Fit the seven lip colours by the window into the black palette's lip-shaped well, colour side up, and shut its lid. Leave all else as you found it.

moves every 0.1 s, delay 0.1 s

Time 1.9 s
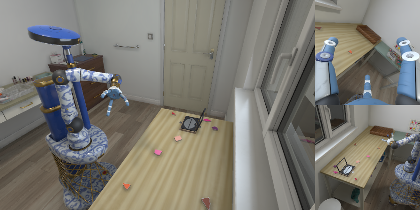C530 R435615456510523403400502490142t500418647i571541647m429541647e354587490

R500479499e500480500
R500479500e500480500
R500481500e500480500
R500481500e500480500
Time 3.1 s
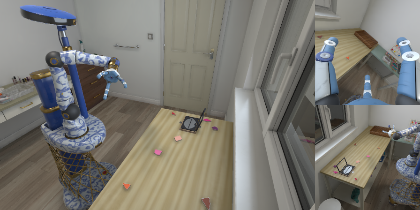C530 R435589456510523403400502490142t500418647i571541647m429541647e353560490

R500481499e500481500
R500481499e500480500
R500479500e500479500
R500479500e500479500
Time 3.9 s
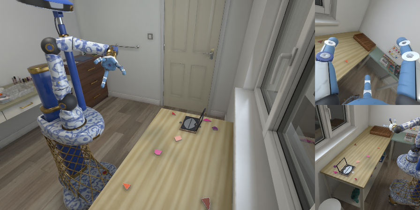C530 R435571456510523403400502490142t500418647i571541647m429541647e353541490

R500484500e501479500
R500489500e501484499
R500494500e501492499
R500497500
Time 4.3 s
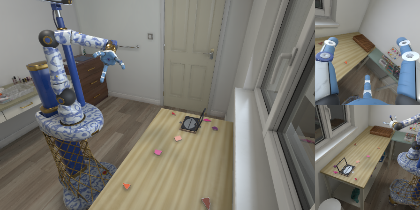C530 R435565456510523403400502490142t500418647i571541647m429541647e354535490

hold
hold
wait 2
R501501499501500499500
R502503499502500497500
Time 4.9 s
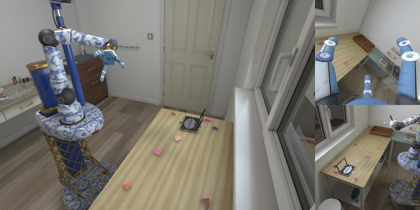C530 R435565456510524403401503490142t500418647i571541647m429541647e354535490

R504507499503501494500
R506511498505501492500
R508516497507502489500
R509519497509503486500
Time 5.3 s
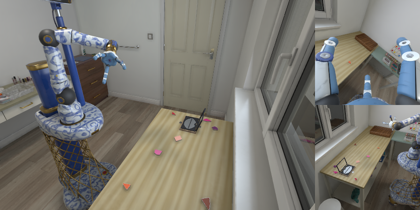C530 R437569455511528405401513492142t500418647i571541647m429541647e355535490

R510522497511504484500
R511526498514505481500
R511529498515507479500
R512532499517509477500
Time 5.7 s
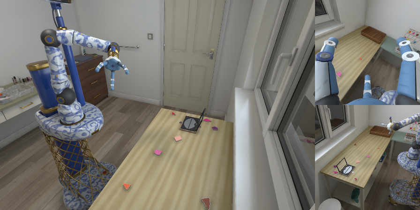C530 R443582454514543411410544508142t500418647i571541647m429541647e358535489

R513534500519512475500
R513536501520515472500
R513537503522518471500
R513538505524522470500
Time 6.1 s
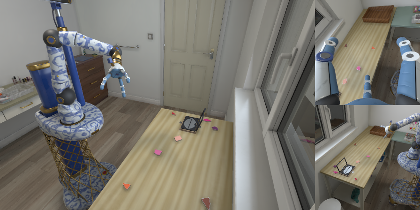C530 R448596455516559421435567537142t500418647i571541647m429541647e362535488

R514538506525526470500
R514538507526529470500
R514536508527532469500
R514535509528536470500
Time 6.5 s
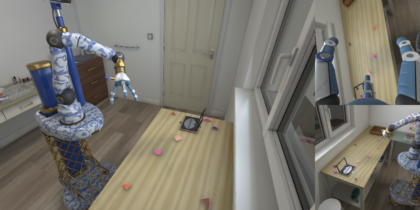C530 R455616459520579443501558581142t500418647i571541647m429541647e368535486

R515532509529540471500
R517530508529543472500
R517527507530545473500
R517523506530546474500
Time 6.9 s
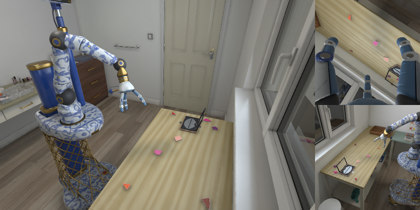C530 R462629463526589462564514576142t500418647i571541647m429541647e373536483

R518520504530547476500
R519517501531549478500
R519514498531549479500
R519512495530548480500
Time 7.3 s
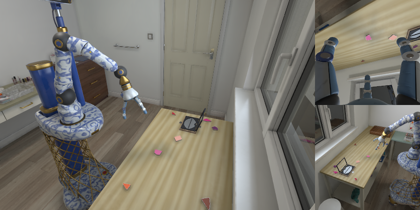C530 R471638464539590482591459495142t500418647i571541647m429541647e378538480

R519509492530547481500
R518507489530547482500
R516506486529545483500
R515504483528543484500
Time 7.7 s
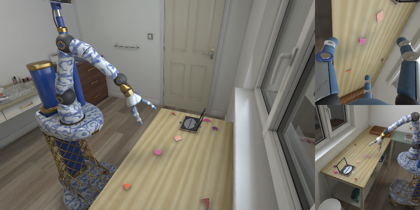C530 R480642460553584488547459422142t500418647i571541647m429541647e383539478

R513502481526540484500
R511501480524537485500
R508501480523534486500
R507501479521531486500
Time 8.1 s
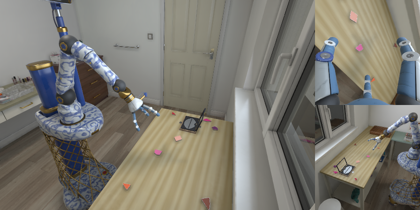C530 R485642452563576484493486401142t500418647i571541647m429541647e387541476

R506500480519528487500e506503495
R504499482517525488500e506502499
R503499484515522489500e505502499
R501500484513518491500e504502498
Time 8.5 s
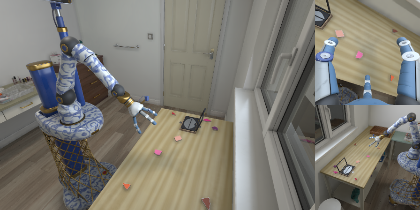C530 R487642443569569477453519414142t500418647i571541647m429541647e389542474

R500500486510515493500
R500500490508512494500
R500500493505508495500
R500500495503504497500
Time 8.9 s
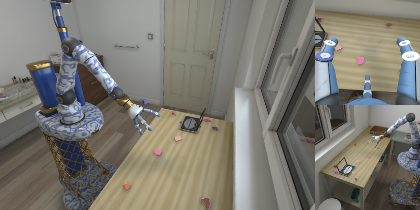C530 R487642437571565472439537430142t500418647i571541647m429541647e390543473

hold
hold
hold
hold
hold
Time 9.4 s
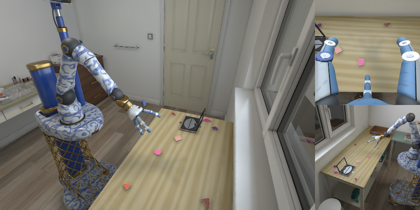C530 R488642437571564472439538431142t500418647i571541647m429541647e390543473

B503499501
B508497504
B514495507
B520493509
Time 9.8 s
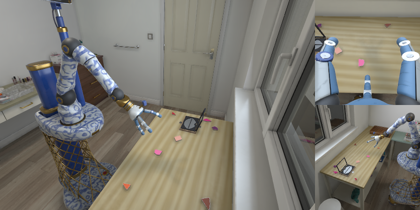C530 R491642435572564473440538430142t500418647i571541647m429541647e392543470

B525492512
B530490514
B534489516
B538488518
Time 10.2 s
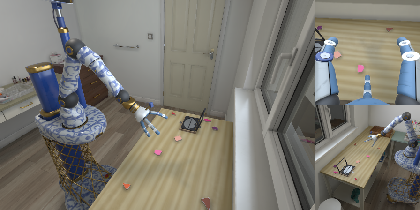C530 R503642430573564476443538427142t500418647i571541647m429541647e402543462

B541487519
B542486520
B544485521
B544485521
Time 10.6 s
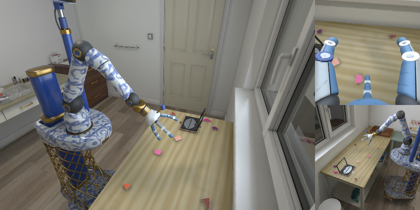C530 R517642425574564480447538424142t500418647i571541647m429541647e416543450

B543486520
B542487520
B540487519
B537488517
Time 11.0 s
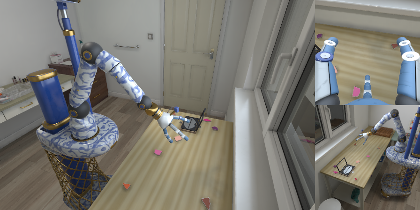C530 R535642420575564486452538421142t500418647i571541647m429541647e430543439

B533489515
B528490513
B523492511
B518494509
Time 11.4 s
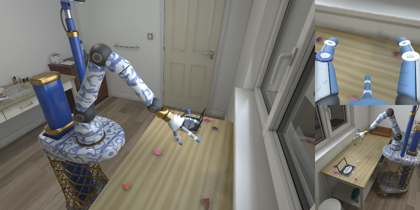C530 R544642417576564488455538419142t500418647i571541647m429541647e441543432

B512496506
B506498503
hold
hold
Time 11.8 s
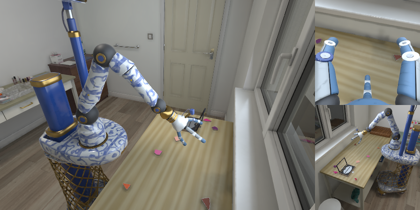C530 R547642417576564489456538419142t500418647i571541647m429541647e444543430

R501502497499499503500t500503500i497498500m503498500
R502504493497497505500t500509500i492496500m508496500
R502506490496496507500t500512500i490494500m510494500
R502508488496495508500t500510500i491495500m509495500
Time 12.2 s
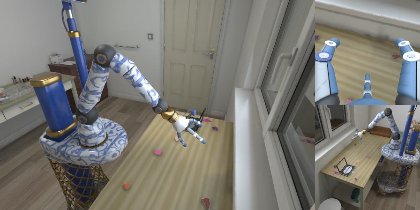C530 R548644414572569489457532416130t500427647i563537647m437537647e445543429

R503511485496495509500t500507500i491495500m509495500
R504513481496495510500t500506500i491495500m509495500
R505516478496494510500t500505500i491495500m509495500
R505517476496493510500t500506500i491495500m509495500
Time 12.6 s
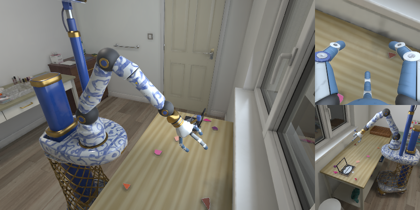C530 R549651405560579491461519410105t500436647i551530647m449530647e450547422

R505517476496492511500t500507500i491494500m509494500
R505518476496492512500t500508500i491494500m509494500
R506518475497492512500t500508500i490494499m510494499
R506518475497491511500t500508500i490494495m510494495
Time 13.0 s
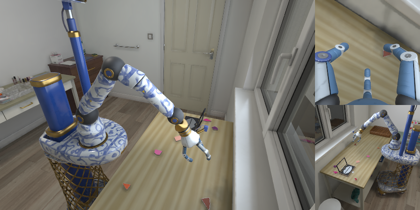C530 R551658396547588493469509405085t500445647i542524647m458524647e458554412

R505518475497491511500t500508499i489494490m511494490
R505518475497491512500t500508500i489494487m511494487
R506519475498491512500t500510495i492496490m508496490
R506520475498491511500t500512491i497498495m503498495
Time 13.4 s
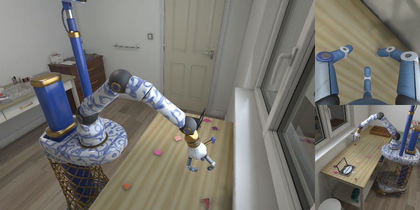C530 R553667385531595495482501402056t500455646i528516634m472516634e466565404

R505519475498491510500t500511488i498499498m502499498e517533481
R505519475499492510500t500510492i498499499m502499499e516535482
R505520476500492510500t500509499i491495496m509495496
R506521478500492509500t500496504i500500501m500500501
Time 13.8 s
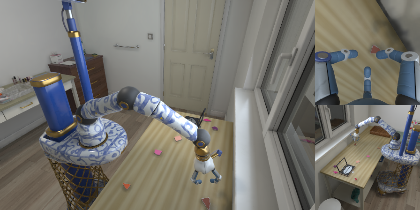C530 R555677373514599498498498400038t500470636i522513631m478513631e473582396

R505520479500493508500t500498500i502501501m498501501
R504519481500494507500t500502496i500500501m500500501
R503517486500495506500t500511493i489494493m511494493
R502515490500495505500t500502497i501500500m499500500
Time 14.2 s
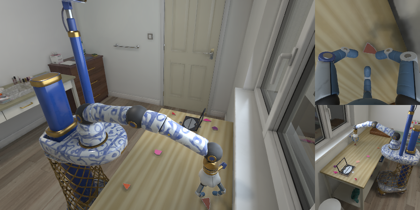C530 R556685366504600500507499400036t500471633i521512631m478512631e480601394

R501513495i504503502m496503502
R501511498
R500506499499500500500
hold
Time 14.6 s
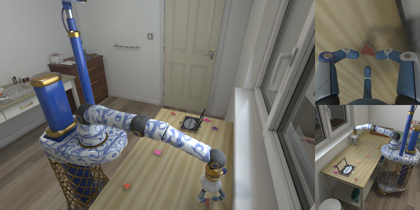C530 R556689365501600499510499400043t500470633i525515633m475515633e482609395

Ri501500500m499500500
hold
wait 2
R500506500500499500500
R501513501
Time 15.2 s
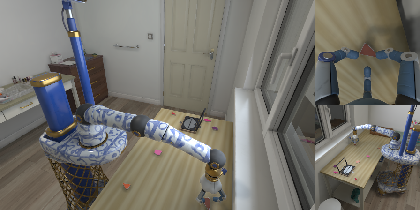C530 R556690365501600499510499401044t500470633i526515633m474515633e482610395

R501518501500498499500
R500519501500497499500
R500516500
R500512500
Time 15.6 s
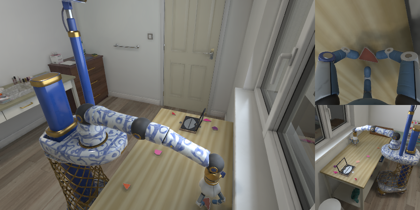C530 R557697365502600499513499401044t500470633i526515633m474515633e482615395

hold
R500501501
hold
R500500500
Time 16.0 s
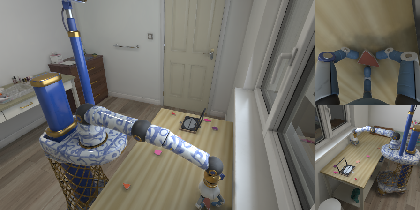C530 R557700365502600499513499401044t500470633i526515633m474515633e483615395

Rt500501500i498499500m502499500
Rt500503500i496497500m504497500
Rt500506500i496497500
Ri496497500m504497500
Rt500504500i495498500m505498500
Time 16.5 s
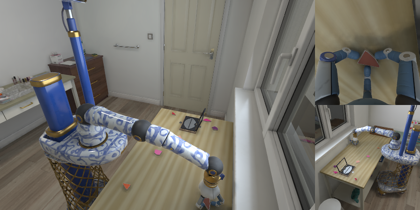C530 R557700365502600499513499401036t500474633i522513633m478513633e483615395

Rt500503500i495498500m505498500
Rt500503500i495498500m505498500
Rt500499499i499500499m501500499
Rt500500498i496498497m504498497
Rt500501499
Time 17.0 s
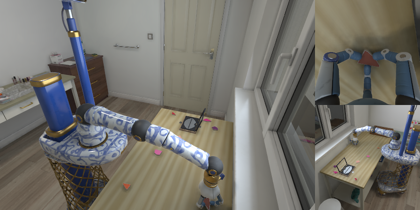C530 R557700365502600499513499401030t500476632i519511633m481511633e483615395

Rt500502499
hold
hold
R500493500
R500486500
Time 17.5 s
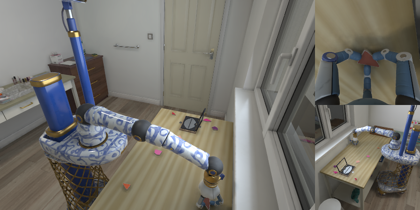C530 R557699365502600499513499401029t500476632i519510632m481511632e483614395

R500477500
R500472500
R499473500500499500500
R499478500
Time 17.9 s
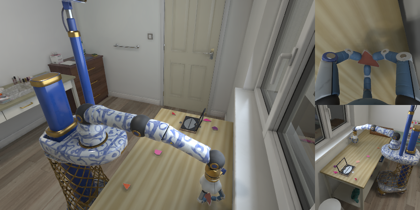C530 R557688365503600499514499401029t500476632i519510632m481511632e482606395

R500487500
hold
hold
hold
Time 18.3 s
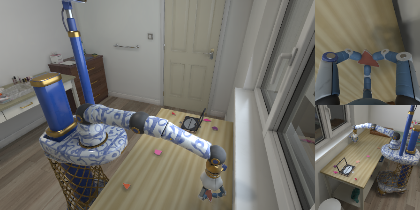C530 R557685365502600499514499401029t500476632i519510632m481511632e481605395

hold
B500503500
B500509500
B501516500
B501523500
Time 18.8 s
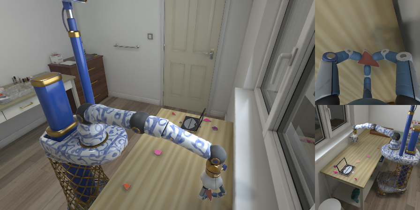C530 R558685368502600499514499401029t500476632i519510632m481511632e483605399

B500529500
B500535500
B500540500
B500544500
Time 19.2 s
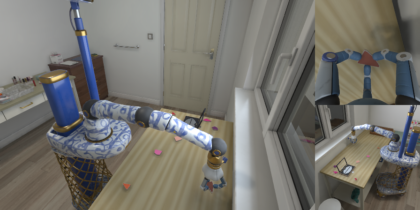C530 R563685380503600499514499401029t500476632i519510632m481511632e488605413

B500547500
B501551500
B501553500
B500555500
